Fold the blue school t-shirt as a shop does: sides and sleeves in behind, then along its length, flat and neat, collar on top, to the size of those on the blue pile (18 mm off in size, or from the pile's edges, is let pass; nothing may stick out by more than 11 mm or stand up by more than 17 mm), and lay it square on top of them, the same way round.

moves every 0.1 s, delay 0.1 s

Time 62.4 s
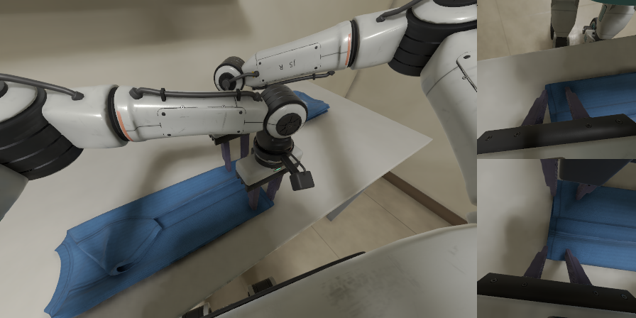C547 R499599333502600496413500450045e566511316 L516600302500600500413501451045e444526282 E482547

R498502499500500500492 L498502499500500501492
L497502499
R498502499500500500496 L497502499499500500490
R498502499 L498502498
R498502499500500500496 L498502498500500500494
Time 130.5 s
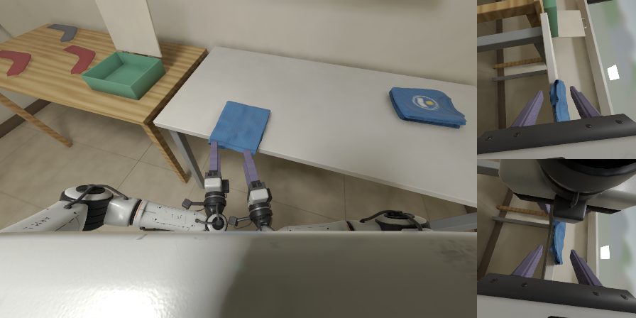C558 R508623327481500598500400500071e591596260 L479623337493500600500400500070e416590273 E500558

R500500500
R500500501 L500500501
R500500506503500499500 L500499505504500499500
R500499511507500498497 L500499510507500498500
R500498511508500497500 L500499511507501497500
R499498510507500497500 L499498511507500497497
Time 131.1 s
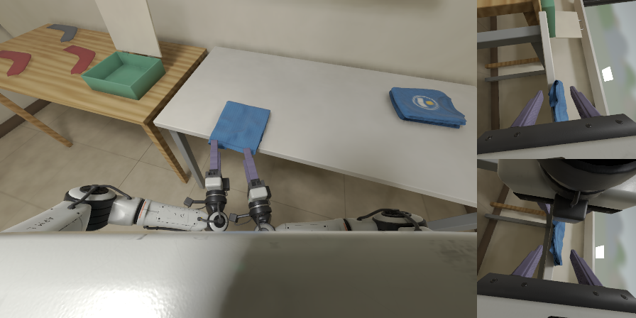C558 R508623331481493598497400492071e589597261 L479623340493492599498400492070e418591273 E500558

R499498510506500498500 L500497510507500498500
R500497510506500498500e493499508 L500497509506500498500
R500496508506500498500 L500497508505500498497
R500497506504500499491 L500497506504500499492e505498504
R500497504 L500496504
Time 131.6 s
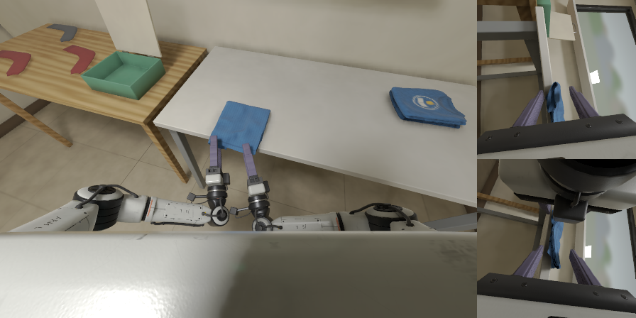C558 R507621336480482596494402481059e586596264 L479621345493481598494402481059e422591274 E500558

R500496503500500500491 L500496503500500500491
R501496502499500500500 L500496502499500500500
R501497502498500500491 L500497502498500500491
R501497503496500501500 L501497503496500501500
R501497503494500502493 L501498503494500502493
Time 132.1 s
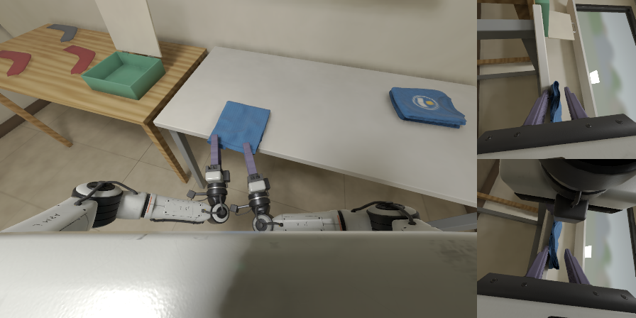C558 R508619337481485597495401484041e588595265 L479619346493484599495401484041e421590275 E500558

R501498502493500503500 L501498502493500503500
R501499501492500503496 L500498501492500503496
R500500501493500502500 L501499501493500502500
R499500501495500501500 L501501501495500502497
R500500501496500501500 L500501501496500501500
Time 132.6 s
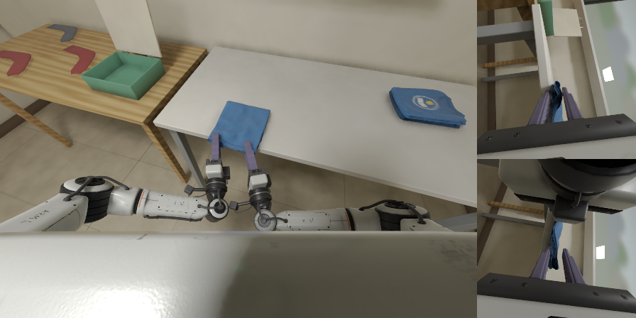C558 R508618338481497598499400497030e590594265 L480618347493497600499400497027e417587277 E500558

R501501500497500502500 L500500501497500501500
R501501500498500501500 L500500500498500501500
R500501500499500500497
hold
hold
hold
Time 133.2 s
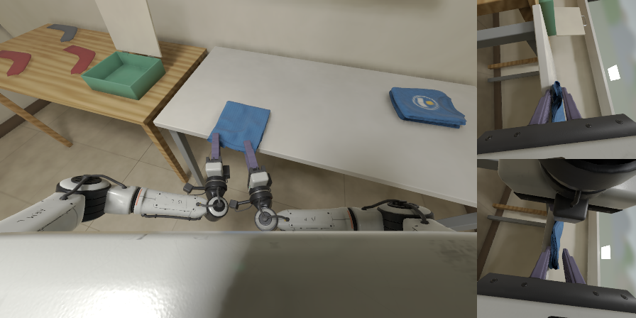C558 R508619338481500598500400500030e591593265 L480619347493500600500400500027e416586277 E500558

hold
hold
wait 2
R499500501 L502500499
R498500501 L503500498
R497499501 L504500498
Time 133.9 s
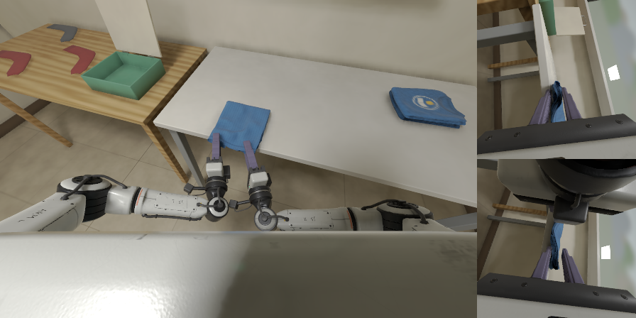C558 R507619339481500598500400500027e591594265 L480619347493500600500400500027e417587277 E500558

R497500501 L504500498
hold
L500500499
R501500499 L498500500
R502500499 L496500500
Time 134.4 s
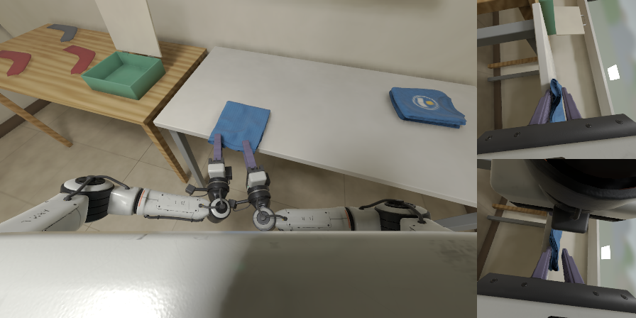C558 R507619339481500598500400500027e590594265 L481619346493500600500400500027e418587277 E500558

R503500499 L495500501
R503500499 L496500502
R502500499 L498500501
hold
hold
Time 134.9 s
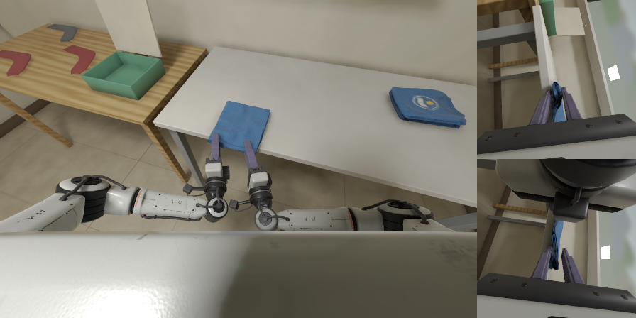C558 R508619338481500598500400500027e591593265 L479619347493500600500400500027e416587276 E500558

hold
L500500500
R500500500500500500496 L500500500500500500496
R500501500 L500501499
R500502500500500500491 L500502499500500500490
R500503500 L500503499
R500503500500500500493 L500503499500500500496
hold
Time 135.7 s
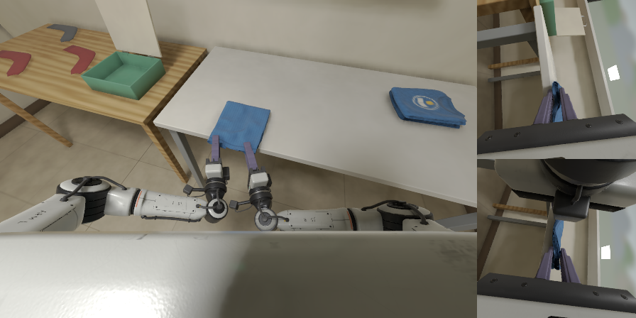C558 R508620338481500598500400500013e591594265 L479620346493500600500400500013e416587276 E500558

R500501499 L500501500
R500501500500500500493 L500501500500500500493
R500501500500500500493 L500501500500500500493
hold
hold
hold
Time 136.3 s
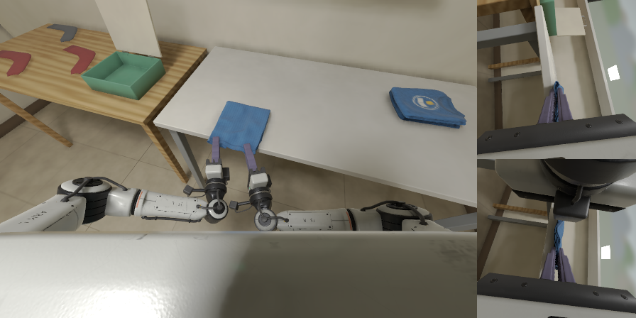C558 R508620338481500598500400500007e591594265 L479620346493500600500400500007e416587276 E500558

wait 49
R500496500497500501500 L499496500497500501500
R500492501494500502500 L500491500494500502500e493491507
R500488501492500503500 L500488501492500502500e493488509
R500486501490500503500 L500487502491500503500
R501485501490500503500e507490508 L500484502490500504500
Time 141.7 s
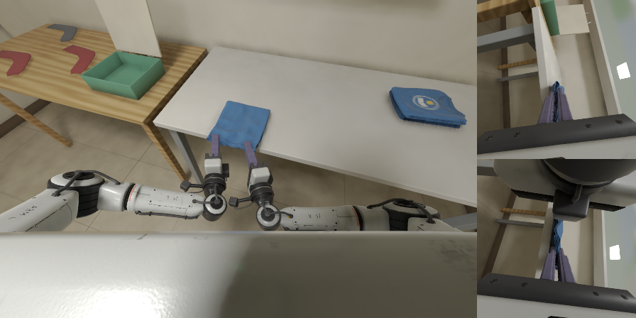C558 R508615338481512597504401513007e594591266 L479615346493512599504401512007e413583279 E500558

R501484502489500504500 L501483501489500504500
R501484502488500504500 L501483502488500504500
R501483503488500504500 L501483503488499504500
R501483503489500504500 L501483503488499504500
R501484503489500504500 L501483504489500504500
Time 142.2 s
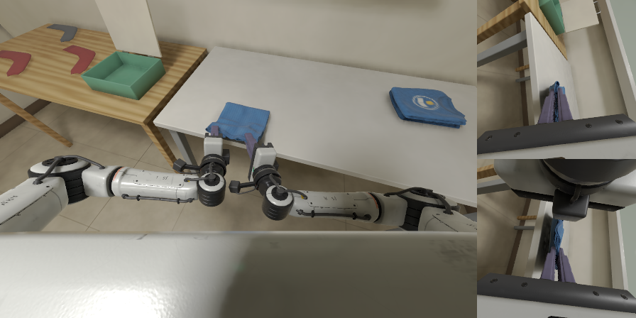C558 R508606340479531593511407534007e598586271 L480606348491534594511407534007e411575284 E500558

R501485504489501503500 L501484504490500503500
R501486504490501503500 L502486504490500503500
R501488504492500503500 L501488503492500503500
R501491503494500502500 L501490503494500502500
R500495501496500501500 L501495502496500501500
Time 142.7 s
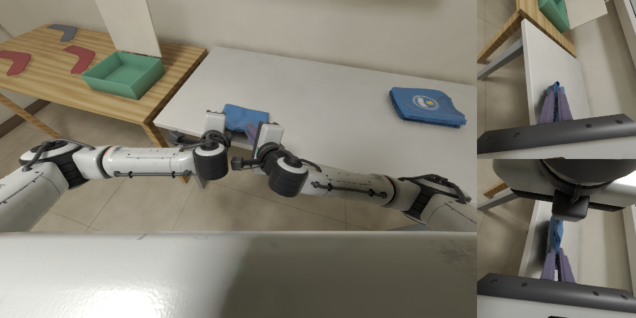C558 R509599342477546586516415550007e598581276 L480598349489548587517415549007e413570289 E500558

L500498501
hold
hold
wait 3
R501501500
hold
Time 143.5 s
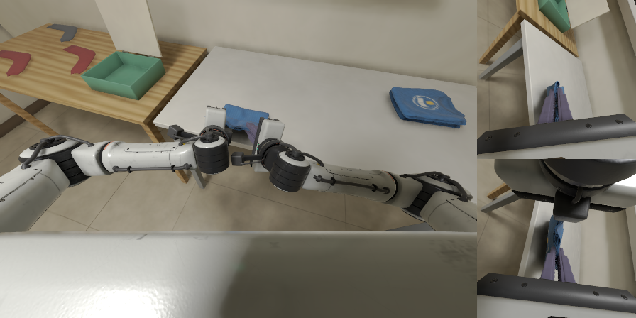C558 R509599342477547585517415551007e598580276 L481598350489549586517415550007e413569289 E500558

R500500500
hold
R500499500
R501496501498500501500 L500496501498500501500
R501492503496500501500 L501492503496500501500
R501490504495500502500 L501490504495500502500
R501489503494500502500 L501489503494500502500e505488508
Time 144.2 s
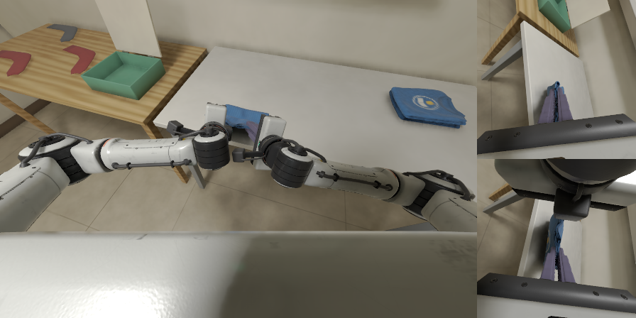C558 R509597342477550584518418554007e598578278 L481596351488552584518418554007e414567291 E500558

R501488503494500502500 L502487503493500502500
R501487504494500502500 L502486504493500502500
R502487504493500502500 L502487504493500502500
R501486504492500503500 L501486504493500502500
R501485504492500503500e500485511 L501484504493500503500
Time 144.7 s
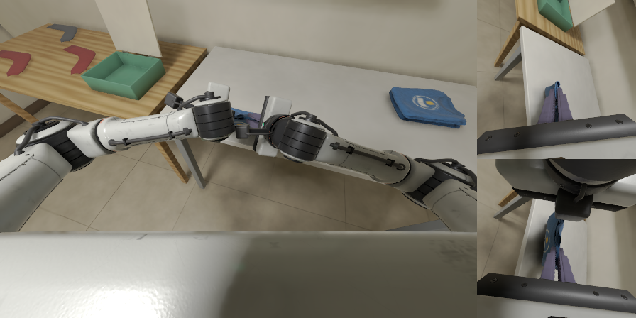C558 R510591344475558578521425563007e598574281 L482589352486562578521425563007e417562294 E500558

R501484504492500502500 L501484504492500503500
R502483504492500503500 L502483504491500503500
R501483503491500503500 L501483503491500503500
R501483503490500503500 L501483503491500503500e509478508
R500482502490500503500 L501482503491500503500e508469509
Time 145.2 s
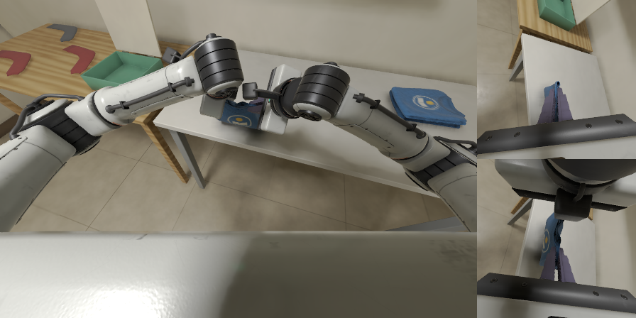C558 R511581346471568567524437574007e597567287 L482580355482572567525437574007e423554299 E500558

R500481502491500503500 L501480503491500503500e509467508
R501480502490501504500 L500480502490500504500e509468506
R500479502489501504500 L500479502489501504500e511465505
R499479501489501504500e494492508 L500479503489502503500e510466503
R499479500490502504500e490485510 L500479503489502503500e510468502
